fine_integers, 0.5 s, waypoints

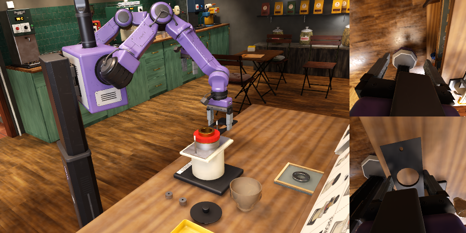R 430 -408 118, 0 0 -100, 34 -94 0, 79. L 586 35 254, 0 0 -100, 0 -100 0, 94. Base. Camera -288 -1295 633, 46 81 -38, 85 -52 -8
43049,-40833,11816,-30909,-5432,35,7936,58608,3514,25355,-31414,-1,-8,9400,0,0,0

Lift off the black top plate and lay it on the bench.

44769,-39387,1873,-30929,-5433,-50,6924,58581,3541,25385,-31417,-1,-1,9400,0,1,3
